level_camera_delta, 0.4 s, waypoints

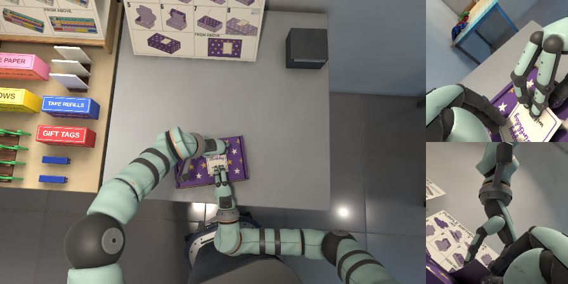R 12 872 85, -14 46 88, 2 -88 47, 0, tips 13 33 104, 17 40 105, 4 43 104. L 4 868 134, 0 100 0, -97 0 -23, 22, tips 13 -22 105, 17 -57 105, 3 -57 105. Base. Camera 1745, 0 98 19, 100 0 0

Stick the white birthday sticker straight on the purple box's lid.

R500502498500500500500t503513495i500496498m500498498 L504524500501501500501t500500500i500500500m500500500 B500500500
